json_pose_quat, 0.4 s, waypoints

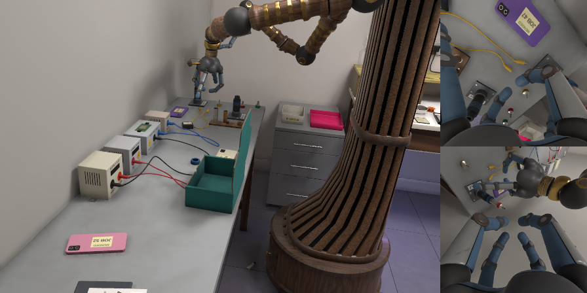R 687 -333 1117, 44 68 -58, 65 20 73, 35, tips 0 -27 179, 27 0 179, 0 27 179, -28 0 179. L 690 -144 906, 7 -1 -100, 99 -12 7, 17, tips 0 18 163, 146 0 157, 0 -18 163, -146 0 158. Base. Camera 350 1701 1465, 13 -90 -42, -99 -16 5
{"right": {"position": [0.687, -0.333, 1.117], "rotation": [0.027, 0.437, 0.775, 0.457], "gripper": 0.035, "thumb": [0.000, -0.027, 0.179], "index": [0.027, 0.000, 0.179], "middle": [0.000, 0.027, 0.179], "ring": [-0.028, 0.000, 0.179]}, "left": {"position": [0.690, -0.144, 0.906], "rotation": [0.026, 0.748, 0.662, 0.024], "gripper": 0.017, "thumb": [0.000, 0.018, 0.163], "index": [0.146, 0.000, 0.157], "middle": [0.000, -0.018, 0.163], "ring": [-0.146, 0.000, 0.158]}, "base": [0.000, 0.000, 0.000]}

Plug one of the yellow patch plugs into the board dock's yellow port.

{"right": {"position": [0.687, -0.331, 1.117], "rotation": [0.027, 0.437, 0.775, 0.456], "middle": [0.000, 0.028, 0.179]}, "left": {"position": [0.690, -0.143, 0.906], "rotation": [0.026, 0.748, 0.662, 0.023], "index": [0.146, 0.000, 0.158], "middle": [0.000, -0.019, 0.163], "ring": [-0.146, 0.000, 0.157]}, "base": [0.000, -0.020, 0.000]}
